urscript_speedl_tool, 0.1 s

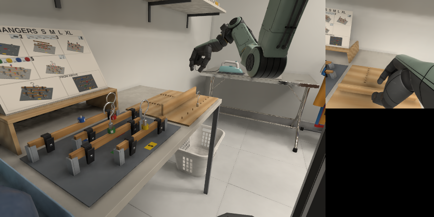R 173 129 922, -33 89 -32, -72 -2 69, 14, tips 20 33 149, 20 79 150, 8 53 89, -13 48 80. Base. Camera 346, 1 36 93, 100 -2 0

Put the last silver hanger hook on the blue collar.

speedl(in_tool([-0.216, -0.039, 0.157, 0.01, 0.10, 0.07]), a=5)
rq_move(225)
set_thumb([0.000, 0.000, 0.000])
set_index([0.000, 0.000, 0.000])
set_middle([0.000, 0.000, 0.000])
set_ring([0.000, 0.000, 0.000])
set_base([0.000, 0.000, 0.00])
